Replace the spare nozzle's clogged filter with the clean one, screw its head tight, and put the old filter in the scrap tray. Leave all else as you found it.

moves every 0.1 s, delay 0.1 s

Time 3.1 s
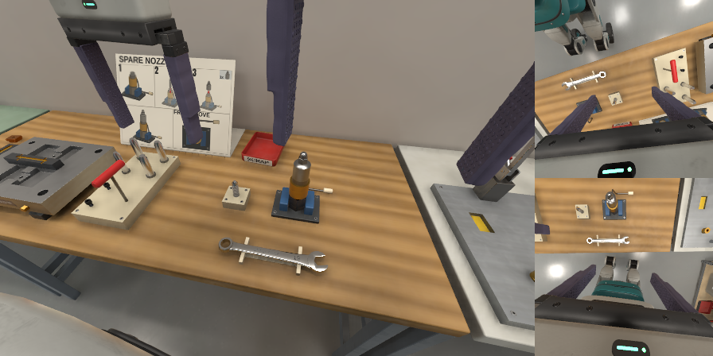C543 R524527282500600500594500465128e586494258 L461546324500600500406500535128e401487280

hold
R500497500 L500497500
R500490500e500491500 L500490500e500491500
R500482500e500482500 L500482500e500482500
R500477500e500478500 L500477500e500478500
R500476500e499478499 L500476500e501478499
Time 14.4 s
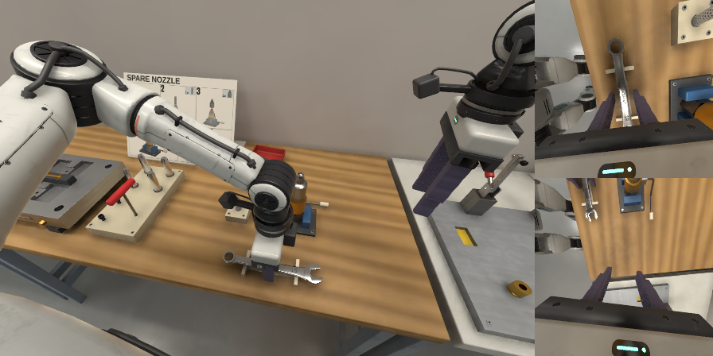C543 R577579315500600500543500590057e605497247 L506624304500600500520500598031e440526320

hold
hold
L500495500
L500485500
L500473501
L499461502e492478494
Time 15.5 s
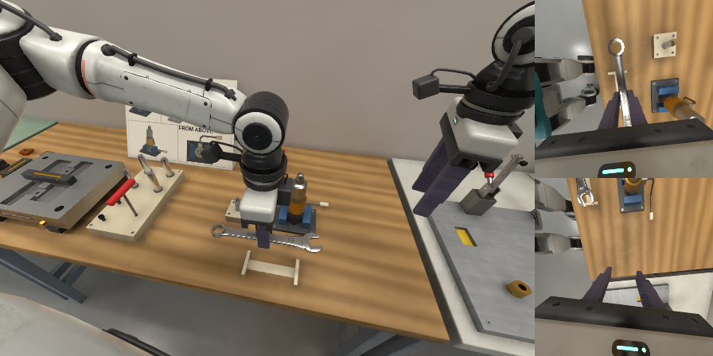C543 R577579315500600500543500590057e605497247 L501598312501600500513500599020e425515314

L472479538500490500500e474495489
L475483536501490500500e480497491
L482486533501492501500
L493491526500494501500
L506497516
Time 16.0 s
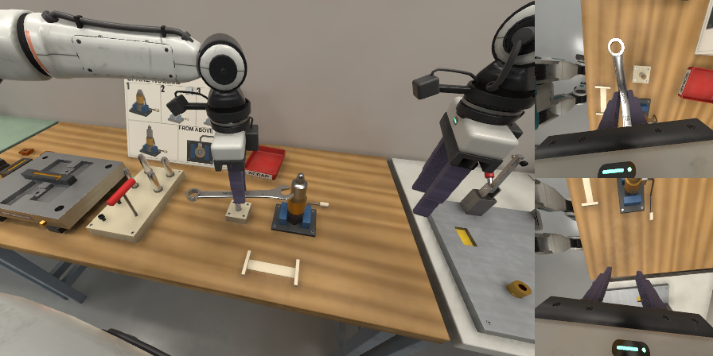C543 R577579315500600500543500590057e605497247 L488588331500600500496500600020e417514311

L510501508501499500500
L507501503
hold
hold
hold
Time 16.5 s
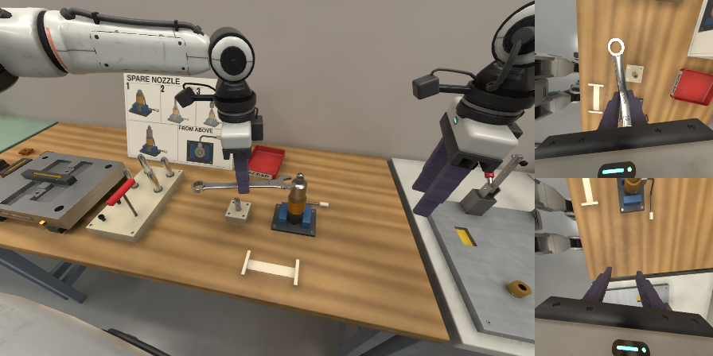C543 R577579315500600500543500590057e605497247 L491588334500600500495500600020e420514312

hold
L501499500
L503499501
L505500501
L505500501
L505499501
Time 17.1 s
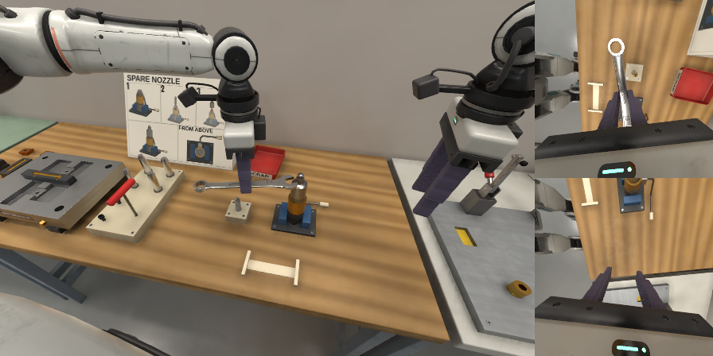C543 R577579315500600500543500590057e605497247 L493588334500600500495500600020e421514313

L505499501
L505500501
L505500502
L505500502
L504499501
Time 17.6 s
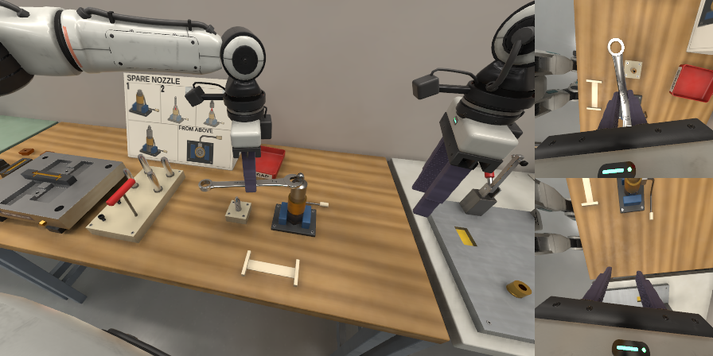C543 R577579315500600500543500590057e605497247 L496588335500600500495500600020e424514314

L504499501
L505499502
L505500502
L505500501
L503499501
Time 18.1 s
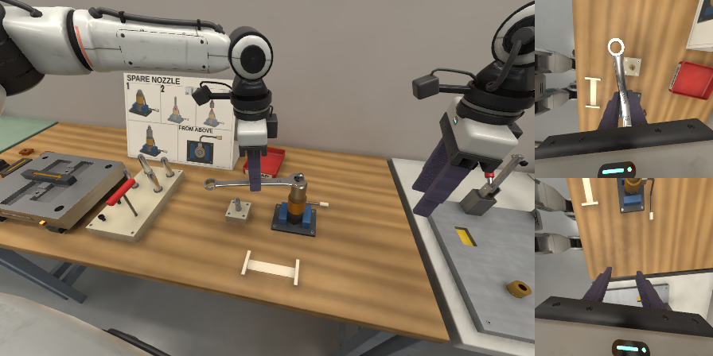C543 R577579315500600500543500590057e605497247 L498588336500600500494500600020e426514314

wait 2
L500500500
hold
L501499499500499500500
L501499497500497500500
L501499494500494500500
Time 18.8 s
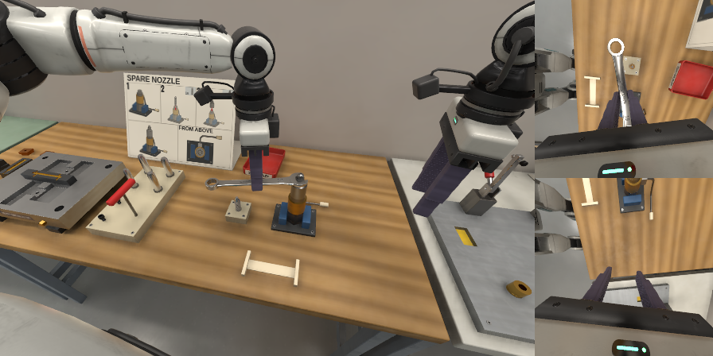C543 R577579315500600500543500590057e605497247 L499588336500600500493500600020e427514314

L501500492500491500500
L502499489499488500500
L504499484499485500500e501493498
L505499481499482499500e503493498
L507499479498480499500e504493498
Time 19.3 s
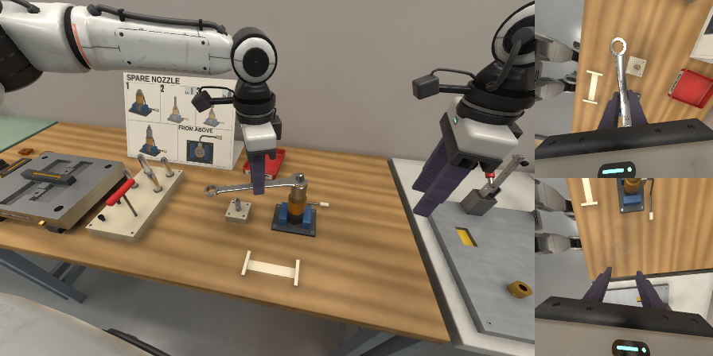C543 R577579315500600500543500590057e605497246 L499588332500600502474498597020e427511313

L509499480498479500500
L510500481498479500500
L510500484499480499500
L510500486499483499500
L509499489499486500500
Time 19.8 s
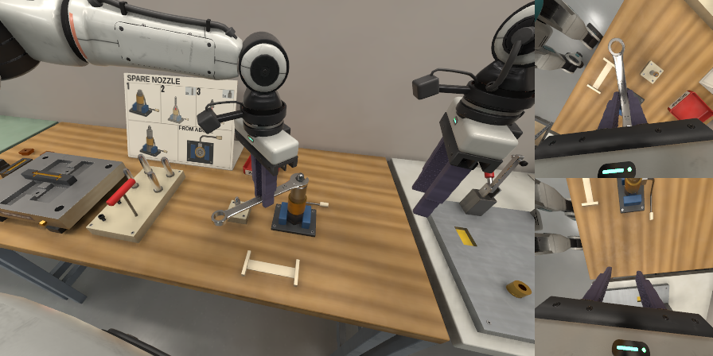C543 R577579315500600500543500590057e605497247 L504588323500600501441499580020e431508313

L507499492499489500500
L505500495499493499500
hold
hold
hold
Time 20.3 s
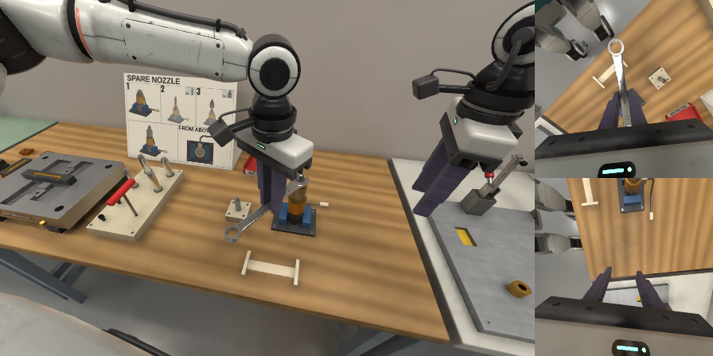C543 R577579315500600500543500590057e605497247 L506588320501600500429501571020e432508313

L496499491
L491500483500501500500e493493495
L490503478500506500500e492495496
L491509476500513500500
L496519481500524500500
